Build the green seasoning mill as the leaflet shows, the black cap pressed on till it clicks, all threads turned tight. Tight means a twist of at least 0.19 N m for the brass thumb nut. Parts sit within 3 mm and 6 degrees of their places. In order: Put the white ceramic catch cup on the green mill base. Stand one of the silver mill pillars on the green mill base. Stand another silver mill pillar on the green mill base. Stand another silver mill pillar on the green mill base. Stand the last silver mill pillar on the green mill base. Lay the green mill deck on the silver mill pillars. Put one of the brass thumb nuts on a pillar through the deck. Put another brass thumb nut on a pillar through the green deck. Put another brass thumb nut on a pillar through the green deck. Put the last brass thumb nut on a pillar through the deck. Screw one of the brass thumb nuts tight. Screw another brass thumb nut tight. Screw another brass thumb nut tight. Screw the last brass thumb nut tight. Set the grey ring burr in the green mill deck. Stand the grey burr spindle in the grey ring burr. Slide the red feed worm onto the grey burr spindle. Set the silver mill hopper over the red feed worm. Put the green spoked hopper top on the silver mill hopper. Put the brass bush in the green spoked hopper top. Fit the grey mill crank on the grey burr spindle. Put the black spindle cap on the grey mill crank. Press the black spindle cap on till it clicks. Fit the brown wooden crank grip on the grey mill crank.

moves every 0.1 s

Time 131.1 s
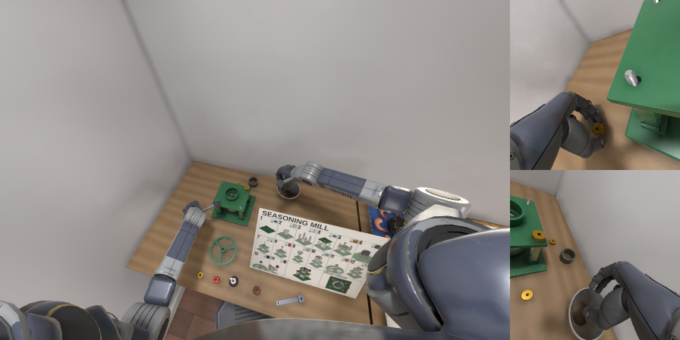C551 R533661362501600500458500591032t515523624i524570625m506570625r490540566l479539560e605585293 L432694336500600501557500418022t515474624i524439625m506436625r490460566l479461559e438626237

Lt500499500i500501500m500501500
Lt500494499i500501499m500503499r500500499
Lt501492499i499501499m500504499r500500497l500500497
L499498498i499502499l501500497
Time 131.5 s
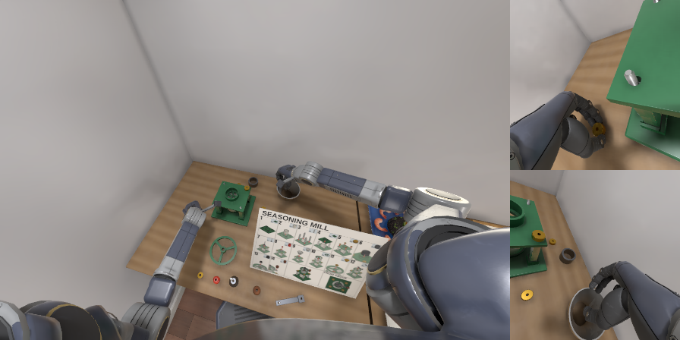C551 R533661362501600500458500591032t515523624i524570625m506570625r490540566l479539560e605585293 L432694336500600500557500418020t515473624i524439625m506437625r490460565l478461559e438626237

L499493499t501493499i499504499m500504499r500500497
L501485500t500492498r500500497l501499498
L504475502500502500500t500491498i499505499m500505498r500500497l501500498
L506465505500504500500t500489498i499506499m499506498r500500497l500500498
